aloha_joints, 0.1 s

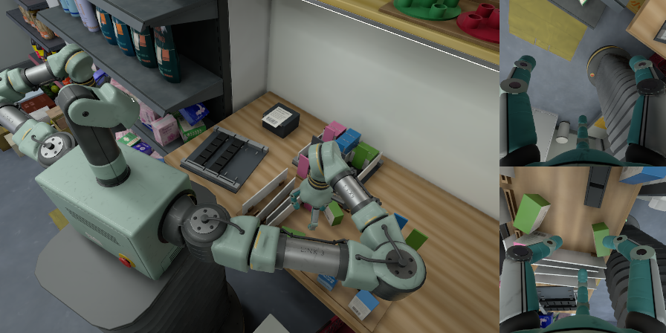R joints 93 78 -86 133 -123 116 50, 331 -358 143, 1 1 -100, -83 56 0, 70, tips 0 -43 147, 37 21 147, -37 21 146. L joints 110 89 -88 136 -122 133 -48, 272 400 205, 0 0 -100, 68 -74 0, 142, tips 0 82 147, 71 -41 147, -71 -41 147. Torso joints 382. Base. Camera -200 -450 929, 57 32 -75, 50 -87 1
[1.927, 1.557, -1.529, 2.371, -2.135, 2.324, -0.830, 1.00, 0.000, 0.082, 0.147, 0.071, -0.041, 0.147, -0.071, -0.041, 0.147, 1.630, 1.369, -1.505, 2.319, -2.151, 2.018, 0.881, 0.49, 0.000, -0.043, 0.147, 0.037, 0.021, 0.147, -0.037, 0.021, 0.146, 0.382, 0.000, 0.000, 0.000]

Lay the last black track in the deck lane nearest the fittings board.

[1.926, 1.556, -1.530, 2.370, -2.136, 2.324, -0.830, 1.00, 0.000, 0.082, 0.147, 0.071, -0.041, 0.147, -0.071, -0.041, 0.147, 1.685, 1.562, -1.502, 2.270, -2.180, 2.113, 0.414, 0.49, 0.000, -0.044, 0.146, 0.037, 0.021, 0.147, -0.038, 0.022, 0.147, 0.382, 0.000, 0.000, 0.000]
